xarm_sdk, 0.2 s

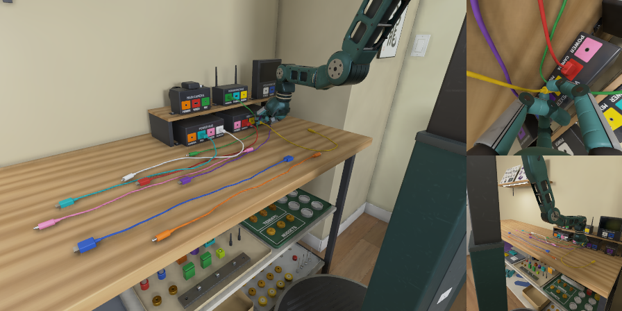R 580 32 37, 66 21 -72, 69 21 70, 21, tips 0 30 106, 12 7 151, -11 7 151. Base. Camera -311 623 370, 81 -41 -42, -45 -89 1
arm.set_servo_cartesian([579.7, 31.9, 37.2, 135.9, -0.1, 107.1])
arm.set_gripper_position(120)
arm.move_thumb(0.0, 29.6, 105.5)
arm.move_index(11.6, 6.7, 150.5)
arm.move_middle(-11.4, 6.6, 150.9)
base.move(0.0, 0.0, 0.0)

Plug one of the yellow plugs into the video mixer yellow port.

arm.set_servo_cartesian([578.4, 35.5, 34.3, 135.9, -0.1, 107.2])
arm.set_gripper_position(35)
arm.move_thumb(0.0, 29.5, 105.6)
arm.move_index(-6.9, -4.0, 138.0)
arm.move_middle(7.2, -4.2, 138.4)
base.move(0.1, 0.0, 0.0)
